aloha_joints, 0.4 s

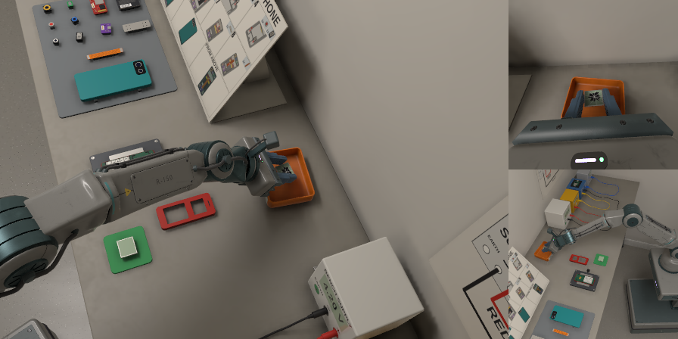R joints 6 48 7 72 -55 17 -121, 856 -62 52, 74 -20 -64, -25 -97 1, 35. Torso joints 412. Base. Camera 422 -360 975, 36 32 -88, 77 -63 9
[0.096, 0.845, 0.118, 1.252, -0.964, 0.294, -2.119, 0.32, 0.412, 0.000, 0.000, 0.000]

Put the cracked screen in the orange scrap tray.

[0.057, 0.867, 0.044, 1.272, -0.992, 0.229, -2.040, 0.27, 0.412, 0.000, 0.000, 0.000]
